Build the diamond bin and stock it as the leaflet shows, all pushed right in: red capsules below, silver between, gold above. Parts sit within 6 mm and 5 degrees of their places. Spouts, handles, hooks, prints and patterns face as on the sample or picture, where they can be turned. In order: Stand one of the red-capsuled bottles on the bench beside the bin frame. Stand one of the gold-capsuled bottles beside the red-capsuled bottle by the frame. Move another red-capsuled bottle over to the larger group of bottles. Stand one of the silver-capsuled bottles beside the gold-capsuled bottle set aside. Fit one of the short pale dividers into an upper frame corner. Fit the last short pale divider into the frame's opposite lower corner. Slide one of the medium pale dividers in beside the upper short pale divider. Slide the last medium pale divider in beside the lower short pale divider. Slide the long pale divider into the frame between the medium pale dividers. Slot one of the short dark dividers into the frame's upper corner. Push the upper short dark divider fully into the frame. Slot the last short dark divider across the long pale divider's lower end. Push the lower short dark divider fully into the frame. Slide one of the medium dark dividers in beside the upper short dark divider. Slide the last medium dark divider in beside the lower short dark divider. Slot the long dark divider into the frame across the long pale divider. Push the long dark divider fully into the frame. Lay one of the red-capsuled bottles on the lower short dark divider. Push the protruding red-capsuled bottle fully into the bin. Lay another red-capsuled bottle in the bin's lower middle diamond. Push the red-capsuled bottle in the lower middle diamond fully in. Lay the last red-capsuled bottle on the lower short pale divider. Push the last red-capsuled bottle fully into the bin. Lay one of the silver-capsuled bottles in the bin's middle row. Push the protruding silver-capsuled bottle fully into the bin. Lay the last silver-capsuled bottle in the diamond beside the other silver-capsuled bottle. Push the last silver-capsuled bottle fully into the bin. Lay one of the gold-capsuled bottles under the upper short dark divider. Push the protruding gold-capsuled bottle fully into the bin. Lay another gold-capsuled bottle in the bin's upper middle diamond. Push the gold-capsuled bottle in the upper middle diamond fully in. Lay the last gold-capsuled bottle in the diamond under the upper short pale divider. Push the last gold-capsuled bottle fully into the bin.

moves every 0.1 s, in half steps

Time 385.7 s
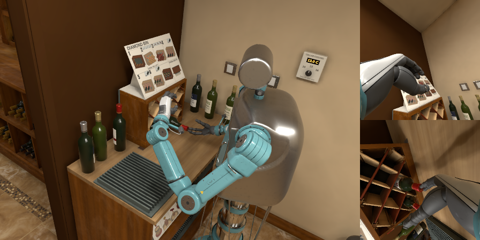C532 R539729597405471507476587544096t515489623i520603625m504605626e652690561 L505651521541527587527587460029t515475625i521431626m504431625e527703426

R454500531
R449498533
R450496532i502502500
R459498526
R467496521i503503499
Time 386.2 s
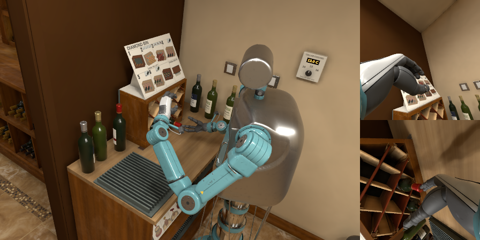C532 R529729604404471507477587543096t515489623i519603625m504605626e640702552 L505651521541527587527587460029t515475625i521431626m504431625e527703426

R474498517
Ri504503499
R491496503
R506496494i504505498
R519496487i504505498
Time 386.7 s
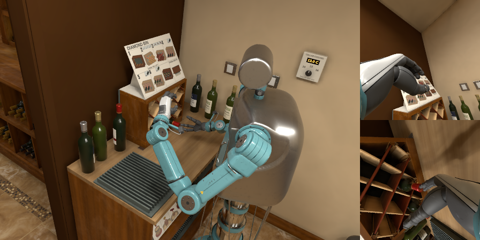C532 R528729604405471507477587543096t515489623i523603625m504605626e637704552 L505652521541527587527587460029t515475625i521431626m504431625e527703426

R526498483i500503499
R526498483i498502499
R514500489
hold
hold
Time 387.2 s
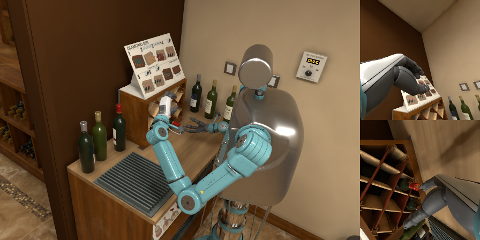C532 R532729601405471507476587544096t515489623i521601626m504605626e643699554 L505652521541527587527587460029t515475625i521431626m504431625e527703426

hold
Ri500504499
hold
hold
R511502486496500504500i500501500 L499500499
R519506471490502507500t500507502i500495501m500498500 L500500497e490496487
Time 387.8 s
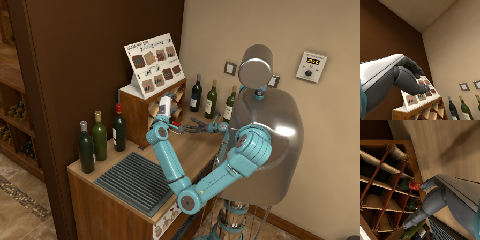C532 R532728600405469507475587543096t515489623i521604625m504605626e645697558 L505652521542527587527587460029t515475625i521431626m504431625e527703426

R505516468480504511500t500501501i500498501 L500498497
R481518469472504517500t500507502i500496501m500496500 L500498494
R468520470467504518500t500499500i500502500m500499500 L497498494499500499500
R466522471467504518500
R468522470467504518500 L500500497
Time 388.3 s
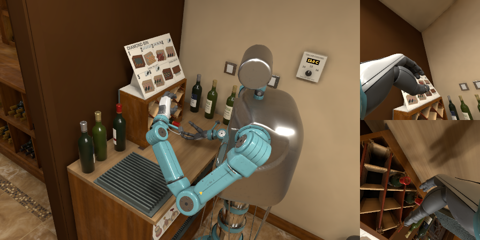C532 R529733592411460520464591521094t515493625i521602626m504602626e642697568 L505651520542527587528587459029t515475625i521431626m504431625e525702424

R468522470466504519500 L499500496
R465522470466504519500 L499498496
R465520470467504518500 L499498496
R465520470467504518500 L500498494497498500500
R465518470466504517500 L500498494
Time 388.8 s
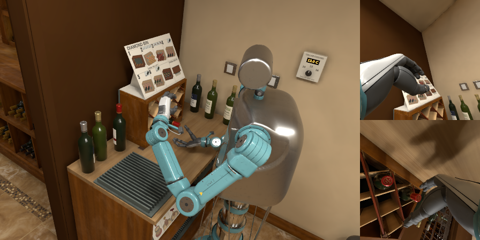C532 R520738585420453537448585495096t515491624i521602625m504603626e632703569 L505651519541528587528587459029t515475625i521431626m504431625e525702422

R464514471466502517500 L499498496
R462510473466502517500 L497500494
R459506473464502515500 L499500493
R458500474464500512500 L499498493499500499500
R456496475463500511500 L500498494
